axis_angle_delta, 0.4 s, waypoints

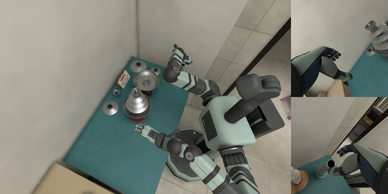R 120 -552 231, -2 -29 -96, -100 7 0, 52, tips 13 7 105, 20 72 106, 5 72 105, -8 34 56. L 503 23 382, 36 -25 -90, -68 59 -44, 65, tips 13 0 105, 17 -78 105, 3 -78 105, -11 -79 102. Base. Camera 534 260 1135, -7 -50 -86, -99 10 2

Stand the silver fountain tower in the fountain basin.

right position: 0.1 -0.3 -2.3; rotation: 0.08 -0.44 -0.90 0.9; gripper: 5.3; thumb: 0.0 0.0 0.0; index: 0.0 0.0 0.0; middle: 0.0 0.0 0.0; ring: 0.0 -0.1 -0.1
left position: 0.0 0.0 0.0; rotation: -0.92 0.39 0.01 0.1; gripper: 6.5; thumb: 0.0 -0.1 0.0; index: 0.0 0.1 0.0; middle: 0.0 0.0 0.0; ring: 0.0 0.1 0.0
base: 0.0 0.0 0.0
